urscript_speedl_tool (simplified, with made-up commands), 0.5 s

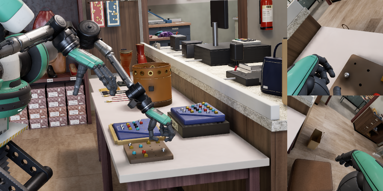R -163 261 1408, 0 100 0, 99 0 -16, 96, tips 15 -12 123, 21 106 124, 4 106 125, -13 107 122, -28 104 102. L 39 547 1781, -2 100 0, -96 -2 29, 11, tips 18 -28 107, 18 -65 108, 6 -43 74, -10 -40 66, -21 -39 59. Camera 590, -1 20 98, 100 6 0

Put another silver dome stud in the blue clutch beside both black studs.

right: speedl(in_tool([0.000, 0.000, 0.000, 0.00, 0.00, 0.00]), a=5)
right: rq_move(0)
right: set_thumb([0.000, 0.000, 0.000])
right: set_index([0.000, 0.000, 0.000])
right: set_middle([0.000, 0.000, 0.000])
right: set_ring([0.000, 0.000, 0.000])
right: set_little([0.000, 0.000, 0.000])
left: speedl(in_tool([0.035, -0.020, 0.035, 0.01, 0.01, 0.11]), a=5)
left: rq_move(226)
left: set_thumb([0.000, 0.000, 0.000])
left: set_index([0.000, 0.000, 0.000])
left: set_middle([0.000, 0.000, 0.000])
left: set_ring([0.000, 0.000, 0.000])
left: set_little([0.000, 0.000, 0.000])
